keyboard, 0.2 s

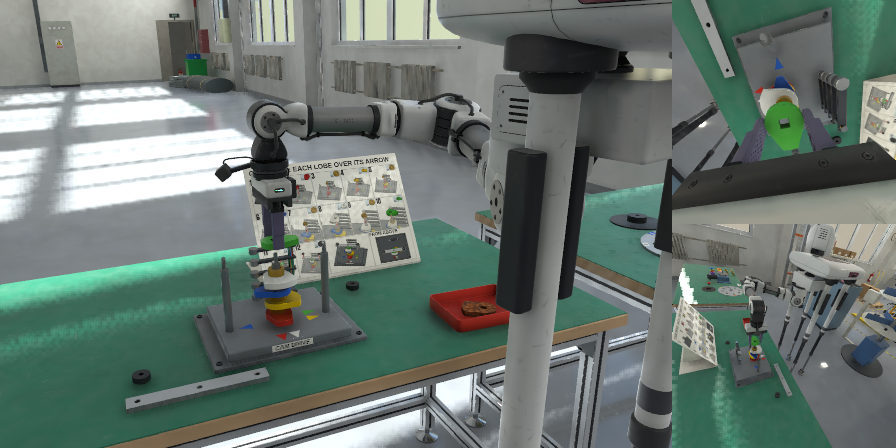R -126 360 1042, 0 100 -1, -38 1 93, 51. Base. Camera 1383, -1 30 95, 100 2 0

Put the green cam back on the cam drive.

> d1 f12 x16
